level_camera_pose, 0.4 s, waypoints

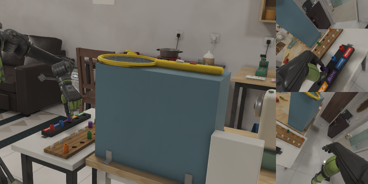R -496 251 1003, 0 100 0, 81 0 -59, 96, tips 15 -12 123, 21 106 124, 4 106 125, -13 107 122, -28 104 102. L -293 482 1281, 2 100 -4, -65 4 76, 5, tips 15 -33 124, 16 -61 126, 7 -45 64, -10 -42 57, -22 -41 52. Base. Camera 538, 1 27 96, 100 -4 0
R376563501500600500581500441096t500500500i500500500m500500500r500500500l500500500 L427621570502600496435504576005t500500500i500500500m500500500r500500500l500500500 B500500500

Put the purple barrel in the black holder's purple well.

L427621570502600497435504576000t501492498i501507497r500501500l501500500
